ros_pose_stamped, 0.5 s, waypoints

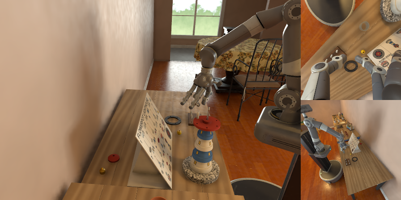R 467 81 201, 2 7 -100, 29 95 8, 23, tips 0 -24 175, 30 123 158, 0 22 178, -30 123 159. Base. Camera 72 1185 759, 50 -75 -43, -83 -56 1
pose: {position: {x: 0.4673, y: 0.0809, z: 0.2011}, orientation: {x: 0.147, y: 0.988, z: 0.039, w: 0.005}}
gripper: {position: 0.0231}
thumb: {thumb_x: 0.0000, thumb_y: -0.0242, thumb_z: 0.1755}
index: {index_x: 0.0303, index_y: 0.1231, index_z: 0.1585}
middle: {middle_x: 0.0000, middle_y: 0.0222, middle_z: 0.1775}
ring: {ring_x: -0.0303, ring_y: 0.1229, ring_z: 0.1586}
base: {forward: 0.0000, left: 0.0000, turn_left: 0.000}

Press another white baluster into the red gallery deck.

pose: {position: {x: 0.4907, y: -0.0024, z: 0.0790}, orientation: {x: 0.175, y: 0.984, z: 0.037, w: 0.008}}
gripper: {position: 0.0236}
thumb: {thumb_x: 0.0000, thumb_y: -0.0245, thumb_z: 0.1750}
index: {index_x: 0.0303, index_y: 0.1245, index_z: 0.1572}
middle: {middle_x: 0.0000, middle_y: 0.0228, middle_z: 0.1773}
ring: {ring_x: -0.0303, ring_y: 0.1253, ring_z: 0.1564}
